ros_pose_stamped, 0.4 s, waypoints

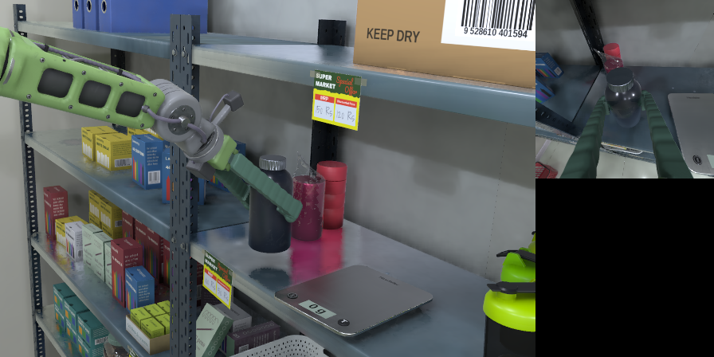R 535 440 1500, 54 58 -62, 73 -68 0, 79. Camera 445 -664 1844, 7 96 -26, 100 -6 4
pose: {position: {x: 0.5350, y: 0.4398, z: 1.5001}, orientation: {x: -0.824, y: -0.359, z: -0.402, w: 0.176}}
gripper: {position: 0.0785}

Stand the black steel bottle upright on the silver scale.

pose: {position: {x: 0.6223, y: 0.3283, z: 1.5055}, orientation: {x: -0.863, y: -0.252, z: -0.421, w: 0.122}}
gripper: {position: 0.0641}
